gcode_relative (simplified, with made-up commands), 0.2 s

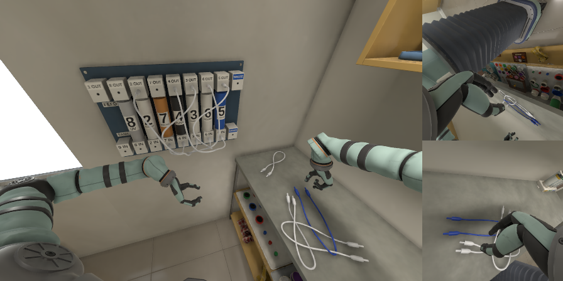R 583 -230 1020, 21 28 -94, -37 -86 -34, 13, tips 13 21 104, 13 57 105, 5 36 62. L 379 197 1024, 59 -71 -39, 79 42 44, 25, tips 13 -20 105, 18 -58 105, 4 -59 105. Base. Head 20 34. Camera 91 32 1512, 76 28 -58, 34 -94 -1

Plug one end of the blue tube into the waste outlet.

T1 G91 G1 X15.4 Y-18.2 Z-20.7 A-5.6 B-2.9 C9.8 S13.3
T2 G91 G1 X0.0 Y0.0 Z0.0 A0.0 B0.0 C0.0 S25.4
